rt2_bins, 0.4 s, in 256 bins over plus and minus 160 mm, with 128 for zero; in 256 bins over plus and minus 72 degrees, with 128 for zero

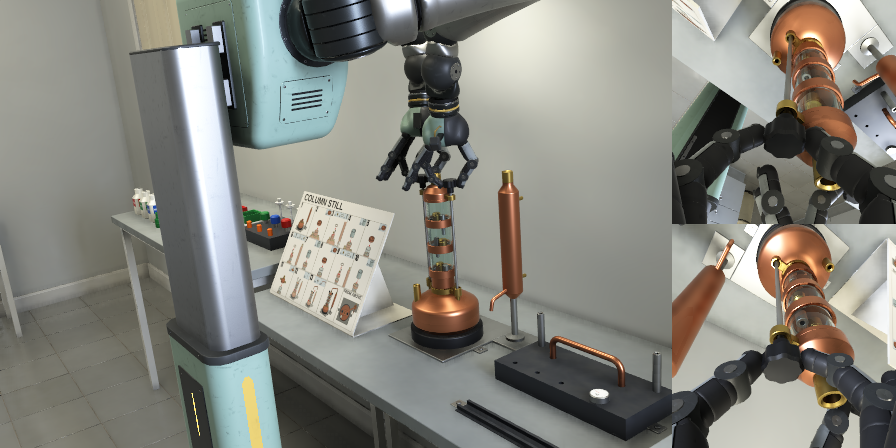R 420 -38 363, 14 16 -98, -63 77 3, 23, tips 0 -23 144, 23 86 142, 0 19 146, -23 79 144. L 423 52 363, -19 -11 -98, 61 -79 -3, 24, tips 0 22 144, 23 -88 140, 0 -20 146, -23 -87 141. Base. Camera -519 -1119 674, 50 83 -26, 83 -54 -11

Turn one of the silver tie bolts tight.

0 127 128 128 127 128 142 205 128 114 133 128 127 129 128 148 136 128 130 127 128 128 128 128 129 142 204 128 140 132 128 128 128 128 109 136 128 128 128 128 128 128
